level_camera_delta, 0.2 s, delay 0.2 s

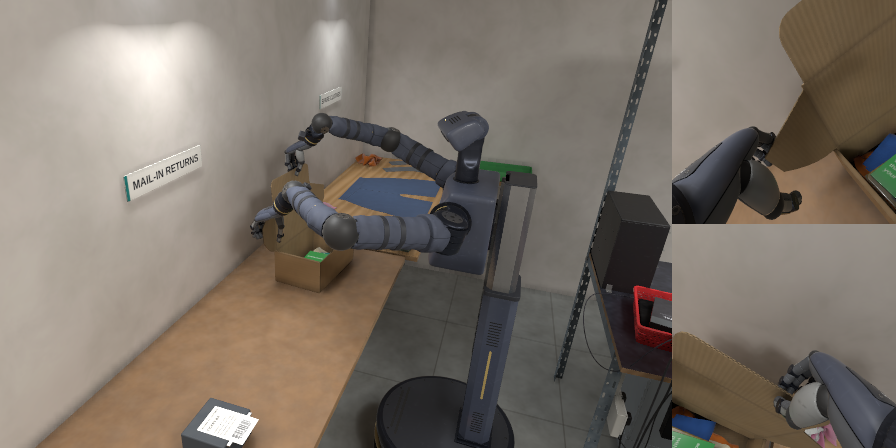R -138 572 1737, 0 100 0, -87 0 48, 1, tips 16 40 123, 21 54 124, 4 57 124, -13 56 122, -28 57 109. L -200 710 1471, -1 100 8, 88 5 -48, 50, tips 15 -15 124, 21 -80 125, 4 -80 125, -12 -80 122, -27 -82 109. Base. Camera 1742, 1 41 91, 100 -3 0

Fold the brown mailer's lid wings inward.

R500500500500500500499t500506498i500499499m500500500r500497499l501500500 L515498500500500500499t500500500i501503500m500500500r500500500l500500500 B500500500
